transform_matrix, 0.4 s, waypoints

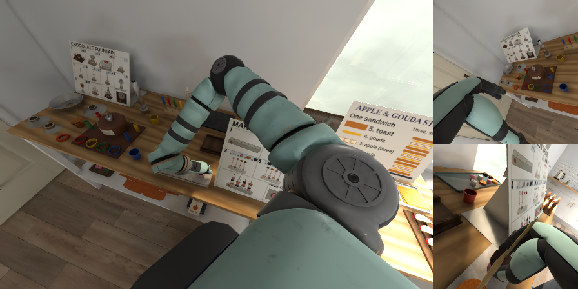R 353 -209 77, 23 -23 -95, -70 -72 0, 24, tips 12 20 104, 17 56 105, 4 57 105. L 414 146 519, 0 0 -100, -100 0 0, 81, tips 13 10 103, 18 -89 104, 3 -90 105. Base. Head -39 47. Camera 108 -50 607, 46 -43 -78, -62 -78 7
right matrix: 0.680 -0.696 0.231 0.353 -0.658 -0.718 -0.226 -0.209 0.323 0.001 -0.946 0.077; gripper: 0.024; thumb: 0.012 0.020 0.104; index: 0.017 0.056 0.105; middle: 0.004 0.057 0.105
left matrix: 0.001 -1.000 0.001 0.414 -1.000 -0.001 0.001 0.146 -0.001 -0.001 -1.000 0.519; gripper: 0.081; thumb: 0.013 0.010 0.103; index: 0.018 -0.089 0.104; middle: 0.003 -0.090 0.105
base: 0.000 0.000 0.000
head: -0.676 0.812

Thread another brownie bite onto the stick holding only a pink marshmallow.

right matrix: 0.680 -0.696 0.232 0.351 -0.659 -0.718 -0.225 -0.208 0.323 0.001 -0.946 0.131; gripper: 0.039; thumb: 0.013 0.014 0.104; index: 0.017 0.064 0.105; middle: 0.004 0.065 0.105
left matrix: 0.001 -1.000 0.002 0.414 -1.000 -0.001 0.001 0.146 -0.001 -0.002 -1.000 0.519
